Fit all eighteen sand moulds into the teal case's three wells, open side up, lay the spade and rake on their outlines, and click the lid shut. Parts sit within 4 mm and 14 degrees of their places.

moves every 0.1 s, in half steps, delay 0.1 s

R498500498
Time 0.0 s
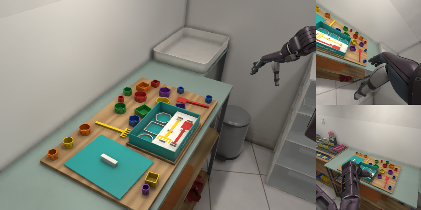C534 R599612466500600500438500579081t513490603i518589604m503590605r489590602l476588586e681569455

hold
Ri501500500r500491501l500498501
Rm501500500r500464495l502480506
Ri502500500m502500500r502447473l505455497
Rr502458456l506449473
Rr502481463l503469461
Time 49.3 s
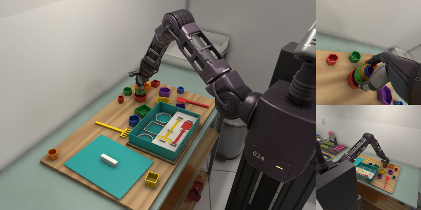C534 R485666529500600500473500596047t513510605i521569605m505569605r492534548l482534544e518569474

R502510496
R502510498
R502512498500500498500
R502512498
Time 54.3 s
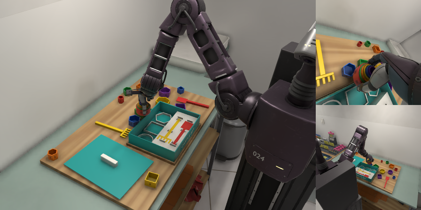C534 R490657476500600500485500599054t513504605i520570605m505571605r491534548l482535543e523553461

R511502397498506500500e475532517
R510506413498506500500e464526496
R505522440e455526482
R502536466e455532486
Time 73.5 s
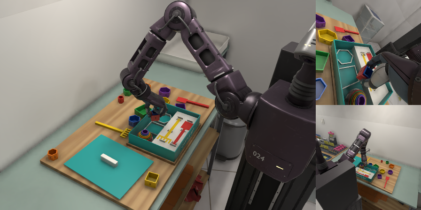C534 R502657464500600501599499515028t512519605i520559606m506559605r492535547l482535543e518561467

R499500384498528500500
R499500384498530500500
R498502382498530500500
R499506384496528500500
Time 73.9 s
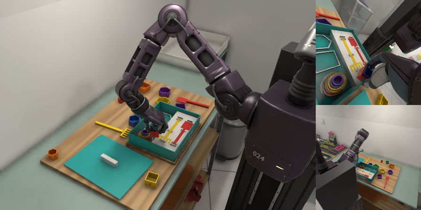C534 R501657440501600501600499496028t512519605i520559606m506559605r492535547l482535543e513563463

R499514384496528500500
R499522388498528500500
R499528394498528500500
R498528408498524502500
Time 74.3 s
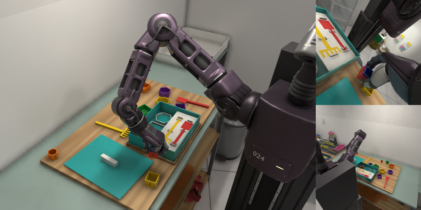C534 R501660417501600501597499478028t512519605i520559606m506559605r492535547l482535543e504568457

R499524430496518502500
R500518456496512500500
R499510478
R500504490498504500500
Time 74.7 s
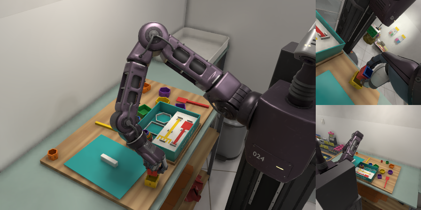C534 R501665405501600500595499467028t512519605i520559606m506559605r492535547l482535543e497573450

R500502496t502512497i500494499m499495499r499501500
hold
hold
hold
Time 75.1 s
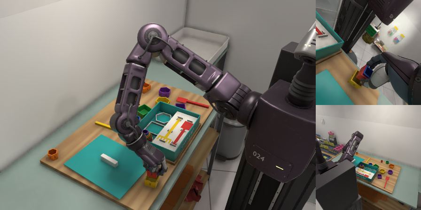C534 R500665404501600500594499466028t512519604i520559606m505559605r491536547l482535543e497574450

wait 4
R502500500
hold
hold
R500500500
R500504500500500502500
R500508500
R502510500
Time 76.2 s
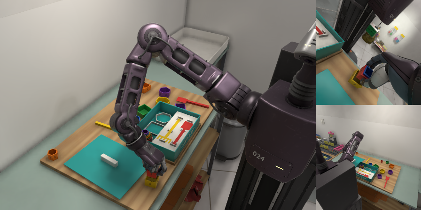C534 R500666404500600499594499466028t512519604i520559606m505559605r491536547l482535543e496574450

R500512500
R500512500502500502500
R500510500
R502510500
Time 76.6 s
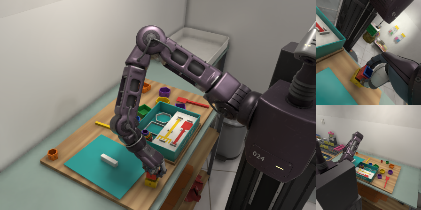C534 R500668405500600500594500466028t512519604i520559606m505559605r491536547l482535543e495575449

R502512500
R502512500
R502510500500498500500
R502508500
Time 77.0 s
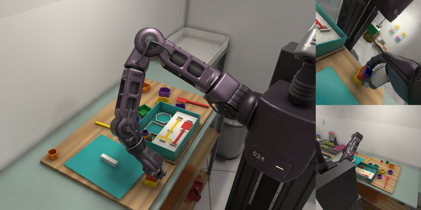C534 R500671405500600500594501466028t512519604i520559606m505559605r491536547l482535543e494577448

R502504498
hold
hold
R502500500
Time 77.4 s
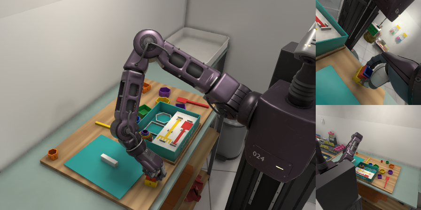C534 R500672405500600500594500467028t512519604i520559606m505559605r491536547l482535543e494578448

Rt500510498i499494498m500495498
Rt500504499i500498499m500498499
Rt500499500i500501500m500501500
Rt500498500i500503500m500503500
Rt500496500i500505500m500505500
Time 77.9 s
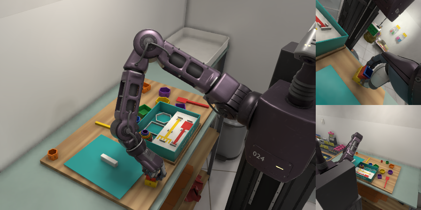C534 R500672405500600500594500467029t512518604i520560605m505560605r491536547l482535543e494578448

Rt500491500i500510500m500510500r500498502l500500502
Rt500493500i500508500m500507500r500498503l500499503
Ri500504500r500499506l500498505
Rr500499505
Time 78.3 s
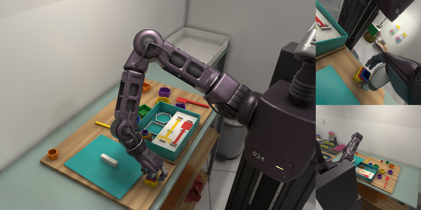C534 R500672405500600500594500467045t512511604i520569606m505569605r491534549l482534545e494578448

Rl500500502
Rr500500502l501500501
R500514498l501500501
R500528498r500500501
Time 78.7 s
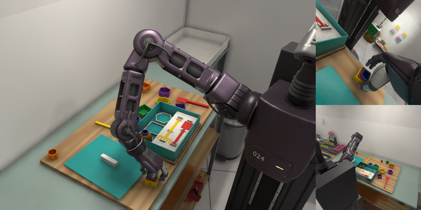C534 R500672405500600500594500467047t512509604i520569605m505569605r491534554l482533548e494578448

R500526500l500500501
R500512500498500500500l500500501
hold
hold
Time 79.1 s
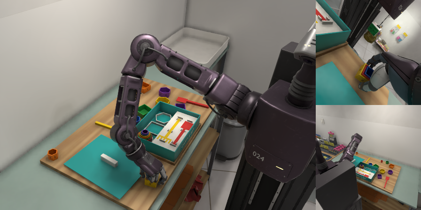C534 R500677405500600500594500467047t512509604i520569605m505569605r491534555l482533549e492581447

R502498498t501504500i500496500m500497500
Rt501505500i500495500m500495500
Rt500505500i500495500m500495500
Rt500504500i500495500m500495500
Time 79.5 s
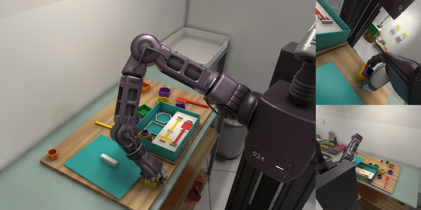C534 R500677404500600500594500467042t513512604i520566605m505567605r491534555l482533550e492581447

Rt500504500i500494500m500495500
Rt500499500i500499500m501500500
Rt500505499i499498499m500499499
Rt501510499i499496499m500497499r500500498l501500498
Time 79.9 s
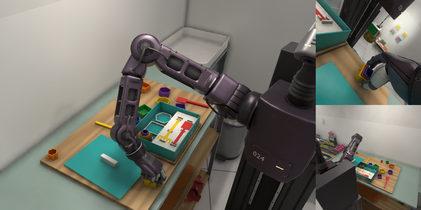C534 R500676405500600500594500467037t512513605i520563606m505563606r491534555l482533550e492581447

R502498500t501513498i499495499m500495499
R504480506i500494499m500495499r500500497
R507456514502498500500t501512498i499493499m500493499l501500498
R512436533502496500500r500500498
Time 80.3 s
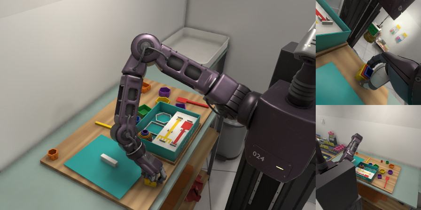C534 R500675405500600500594500467035t513515604i520563605m506563605r491534553l482533548e493580448

R521426557500494500500i499493499r500500498l500500498
R528432579500492500500r500500498l500500498
R530444593500492498500
R533466599502492498500r500501498l500501498
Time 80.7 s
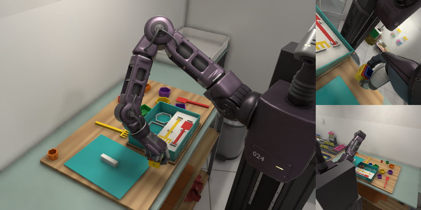C534 R503661416499600499596500471034t513515604i520562605m506562606r492533551l482533546e504569457

R533484605502490500500
R535496608502488500500
R535498610502488500500r500501498l500501499
R535500608502490500500
